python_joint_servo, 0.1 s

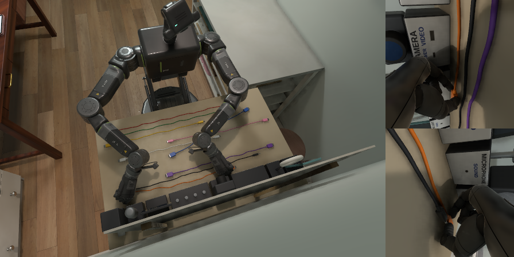R joints 105 42 -97 76 37 -81 35, 691 -403 1, -8 -66 -74, 99 -12 0, 2, tips 18 34 105, 18 59 107, 6 43 72, -10 40 64, -21 39 58. L joints 106 8 -102 66 36 -86 36, 721 126 12, 16 76 -63, -98 21 -1, 3, tips 15 -34 124, 16 -61 125, 6 -44 71, -10 -40 63, -21 -39 57. Torso joints 130. Base. Camera 897 -179 997, -39 18 -90, 30 95 6
right.servo_j([1.824, 0.728, -1.685, 1.335, 0.651, -1.405, 0.611])
right.gripper.move(0.002)
right.move_thumb(0.018, 0.034, 0.105)
right.move_index(0.018, 0.059, 0.107)
right.move_middle(0.006, 0.043, 0.072)
right.move_ring(-0.010, 0.040, 0.064)
right.move_little(-0.021, 0.039, 0.058)
left.servo_j([1.850, 0.142, -1.776, 1.154, 0.626, -1.500, 0.623])
left.gripper.move(0.003)
left.move_thumb(0.015, -0.034, 0.124)
left.move_index(0.016, -0.061, 0.125)
left.move_middle(0.006, -0.044, 0.071)
left.move_ring(-0.010, -0.040, 0.063)
left.move_little(-0.021, -0.039, 0.057)
torso.move(0.130)
base.move(0.000, 0.000, 0.000)

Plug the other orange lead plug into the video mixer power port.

right.servo_j([1.826, 0.730, -1.685, 1.338, 0.654, -1.408, 0.606])
right.gripper.move(0.000)
right.move_thumb(0.018, 0.040, 0.103)
right.move_index(0.019, 0.052, 0.104)
right.move_middle(0.006, 0.043, 0.069)
right.move_ring(-0.010, 0.040, 0.061)
right.move_little(-0.020, 0.040, 0.055)
left.servo_j([1.854, 0.146, -1.774, 1.160, 0.628, -1.504, 0.621])
left.gripper.move(0.000)
left.move_thumb(0.016, -0.039, 0.123)
left.move_index(0.016, -0.057, 0.124)
left.move_middle(0.006, -0.044, 0.069)
left.move_ring(-0.010, -0.040, 0.061)
left.move_little(-0.020, -0.040, 0.055)
